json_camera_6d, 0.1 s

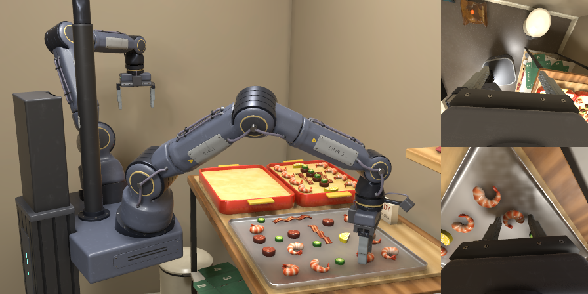R 354 260 1251, -1 97 25, -43 23 -87, 58. L -318 -159 1931, 0 97 26, 95 -8 30, 110. Base. Camera 601, 0 -97 -25
{"right": {"position": [0.354, 0.260, 1.251], "rotation": [0.904, 0.115, -0.412, -0.428, 0.228, -0.875], "gripper": 0.058}, "left": {"position": [-0.318, -0.159, 1.931], "rotation": [-0.315, -0.244, 0.917, 0.949, -0.078, 0.305], "gripper": 0.110}, "base": [0.000, 0.000, 0.000]}

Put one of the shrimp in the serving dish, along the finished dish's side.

{"right": {"position": [0.354, 0.262, 1.252], "rotation": [0.904, 0.114, -0.413, -0.428, 0.227, -0.875], "gripper": 0.058}, "left": {"position": [-0.318, -0.159, 1.931], "rotation": [-0.315, -0.244, 0.917, 0.949, -0.078, 0.305], "gripper": 0.110}, "base": [0.000, 0.000, 0.000]}
